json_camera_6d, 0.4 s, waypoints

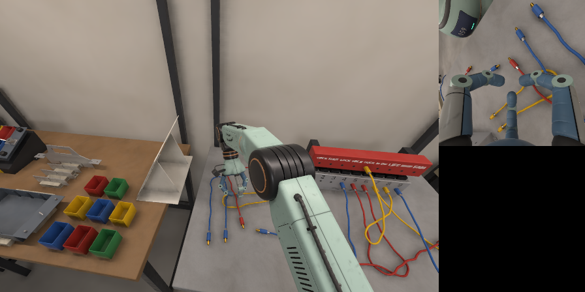R 70 194 697, 17 98 6, -22 -3 98, 28, tips 0 -22 133, 19 11 133, -19 11 132. Base. Camera 1565, 0 -75 -66
{"arm": {"position": [0.070, 0.194, 0.697], "rotation": [-0.962, 0.176, -0.209, -0.217, -0.026, 0.976], "gripper": 0.028, "thumb": [0.000, -0.022, 0.133], "index": [0.019, 0.011, 0.133], "middle": [-0.019, 0.011, 0.132]}, "base": [0.000, 0.000, 0.000]}

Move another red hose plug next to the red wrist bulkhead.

{"arm": {"position": [0.073, 0.233, 0.715], "rotation": [-0.962, 0.176, -0.209, -0.217, -0.026, 0.976], "gripper": 0.028, "thumb": [0.000, -0.022, 0.133], "index": [0.020, 0.011, 0.132], "middle": [-0.019, 0.011, 0.132]}, "base": [0.000, 0.000, 0.000]}
